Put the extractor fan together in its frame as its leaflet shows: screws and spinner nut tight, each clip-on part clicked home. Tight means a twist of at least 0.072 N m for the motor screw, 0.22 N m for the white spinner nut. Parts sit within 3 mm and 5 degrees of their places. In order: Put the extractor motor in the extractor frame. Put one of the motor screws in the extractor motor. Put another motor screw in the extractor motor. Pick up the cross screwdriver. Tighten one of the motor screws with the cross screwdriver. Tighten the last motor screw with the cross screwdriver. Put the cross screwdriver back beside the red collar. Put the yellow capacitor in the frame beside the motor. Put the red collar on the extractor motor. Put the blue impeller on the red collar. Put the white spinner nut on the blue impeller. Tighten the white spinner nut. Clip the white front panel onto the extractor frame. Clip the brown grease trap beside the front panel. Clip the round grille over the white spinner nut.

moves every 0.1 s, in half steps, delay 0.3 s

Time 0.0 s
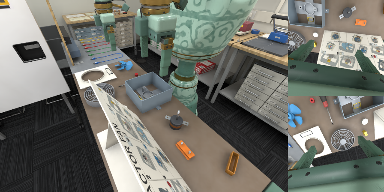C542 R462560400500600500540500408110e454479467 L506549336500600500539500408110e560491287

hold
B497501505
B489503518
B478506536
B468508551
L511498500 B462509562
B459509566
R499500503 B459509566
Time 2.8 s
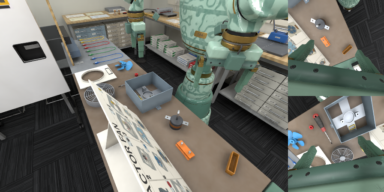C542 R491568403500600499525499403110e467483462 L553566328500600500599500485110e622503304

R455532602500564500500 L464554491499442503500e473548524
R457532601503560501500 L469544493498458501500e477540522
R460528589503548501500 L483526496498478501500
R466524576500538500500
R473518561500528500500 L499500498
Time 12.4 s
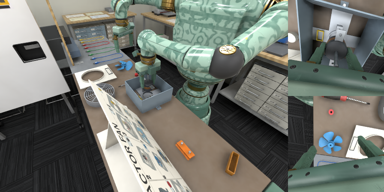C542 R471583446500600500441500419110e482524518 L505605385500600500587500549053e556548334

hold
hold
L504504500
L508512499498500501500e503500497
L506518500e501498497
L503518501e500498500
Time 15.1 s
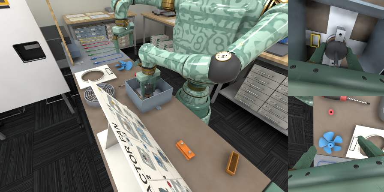C542 R471583446500600500441500419110e482525518 L505617384500600500587500549053e557552335

L501500502500500500517
hold
hold
L502498499
hold
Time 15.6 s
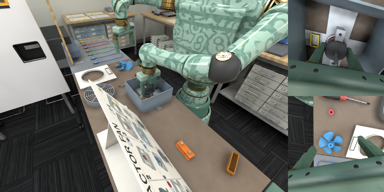C542 R471583446500600500441500419110e482524519 L505617385500600500587500549069e557552335

L502480499
L500454500
L499422498
L503402497
L511398474
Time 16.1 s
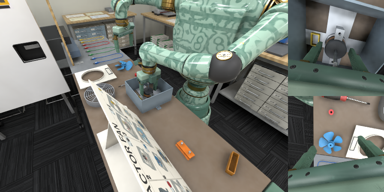C542 R471583447500600500441500419110e482525519 L506614384500600500587500549070e557552335

L525410443502498499500e529450443
L540438411e551466428
L549472390e571482420
L551492380
L553500380
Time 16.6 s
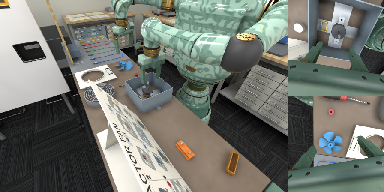C542 R471583447500600500441500419110e482524519 L509591377499600500587501550070e558538326

L554500382
L553500380
L553500380
L553500380499498498500e591492464
L550508387
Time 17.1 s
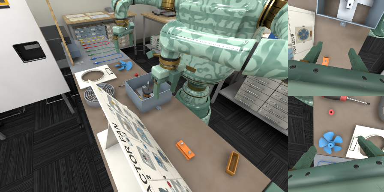C542 R471583447500600500441500419110e482524519 L522589346499600500587501550070e579534307

L547518397
L537534421
L524548447
L512552471
L506542489
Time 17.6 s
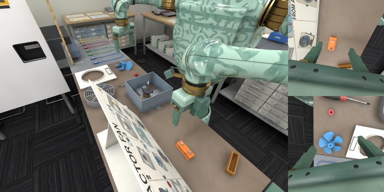C542 R471583446500600500441500419110e482524519 L534591317499600500586500550070e602532298

L503526497498500501500
hold
hold
hold
L495526504500500500460
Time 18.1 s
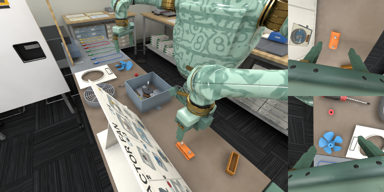C542 R471583446500600500441500419110e482524519 L536602312500600500586500550070e606537297

L491552506500500500460
L493568505500500500475
L498566501
L500554500
L502536499
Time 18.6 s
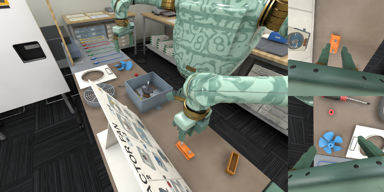C542 R471583446500600500441500419110e482524519 L535609313500600500586500550024e605540298

L500518500
L501506502
hold
hold
L500498500500500500495
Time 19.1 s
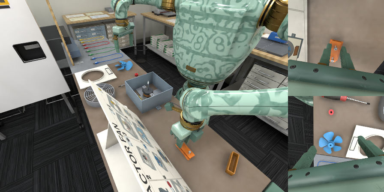C542 R471583446500600500441500419110e482524519 L534619313500600500586500550025e604546300

L499500498
L499500498500500500495
hold
L500498500500500500496
hold
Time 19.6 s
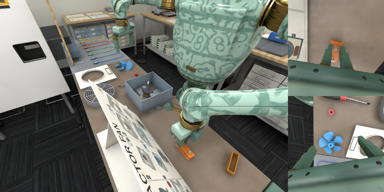C542 R471583447500600500441500419110e482524519 L534619312500600500586500550014e604546300

L500498500500500500497
hold
L501494502
L501472502
L501444502500500500497
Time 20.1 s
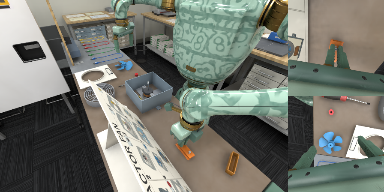C542 R471583446500600500441500419110e482524519 L534619312500600500586500550009e603546300

L501412502
L499394507
L486394529
L474408558
L459438592
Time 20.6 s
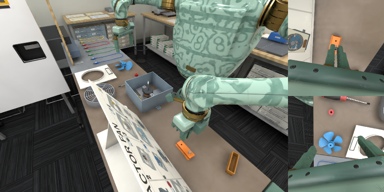C542 R471583446500600500441500419110e482524519 L534606313499600500586501550008e604540299

L452472612e421504523
L449494620
L449500620
L447500620
L448500622501500502500
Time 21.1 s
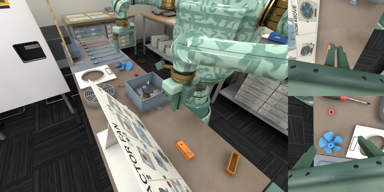C542 R471583447500600500441500419110e482524518 L526589333500600500586500550008e593532300

L447498620
L449498620
L449500620e421514583
L450506617
L454524607
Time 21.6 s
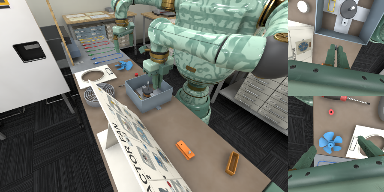C542 R471583447500600500441500419110e482525518 L512589364500600500586500550008e569535315

L461546587
L475562555
L489566526
L496558506
L500542500
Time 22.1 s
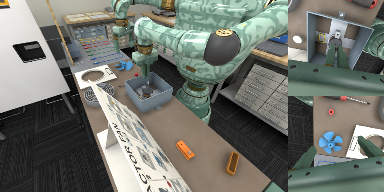C542 R471583447500600500441500419110e482524518 L501596391501600500586500550008e551539337

L502522499
hold
L499500498
hold
L500500500
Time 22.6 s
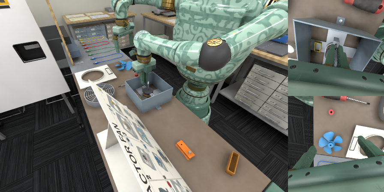C542 R471583447500600500441500419110e482525519 L500607393500600500586500550008e551546342

L501504502499500503500
L502508499
L502510499
L500510500
L501510502
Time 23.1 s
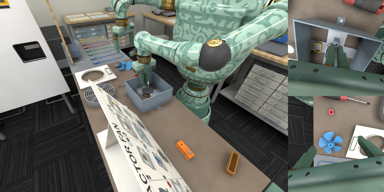C542 R471583447500600500441500419110e482525519 L500608393499600500586501551008e551546342

L503512501e504514505
L500500500
L502498499
hold
hold
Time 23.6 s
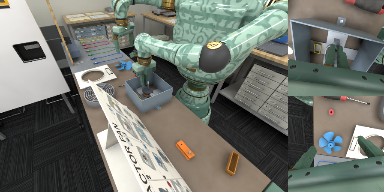C542 R472583446500600500441500419110e482524519 L500609393498600500586501551008e551548342

L500498500
hold
hold
L500500500
L499502498
